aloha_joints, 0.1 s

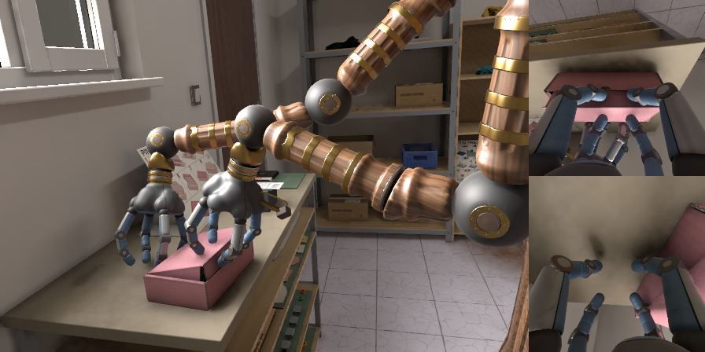R joints -12 39 0 47 23 -80 -129, 803 17 40, 3 40 -92, -74 62 24, 78, tips 0 -49 179, 49 0 178, 1 49 179, -49 0 179. L joints -92 4 72 110 -10 -88 -33, 612 48 94, 40 -4 -92, -57 77 -28, 59, tips 0 39 179, 38 -2 179, 0 -40 179, -39 -1 179. Torso joints 533. Base. Camera 266 786 454, 29 -92 -25, -96 -28 -8
[-1.613, 0.078, 1.260, 1.913, -0.167, -1.531, -0.574, 0.30, 0.000, 0.039, 0.179, 0.038, -0.002, 0.179, 0.000, -0.040, 0.179, -0.039, -0.001, 0.179, -0.206, 0.688, 0.005, 0.815, 0.394, -1.398, -2.253, 0.40, 0.000, -0.049, 0.179, 0.049, 0.000, 0.178, 0.001, 0.049, 0.179, -0.049, 0.000, 0.179, 0.533, 0.000, 0.000, 0.000]

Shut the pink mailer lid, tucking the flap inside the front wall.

[-1.522, 0.187, 1.256, 1.860, -0.220, -1.619, -0.676, 0.31, 0.000, 0.043, 0.179, 0.042, -0.002, 0.178, 0.003, -0.041, 0.177, -0.042, 0.002, 0.178, -0.206, 0.686, 0.005, 0.819, 0.393, -1.397, -2.253, 0.40, 0.000, -0.049, 0.179, 0.049, 0.000, 0.178, 0.000, 0.049, 0.179, -0.049, 0.000, 0.178, 0.533, 0.000, 0.000, 0.000]
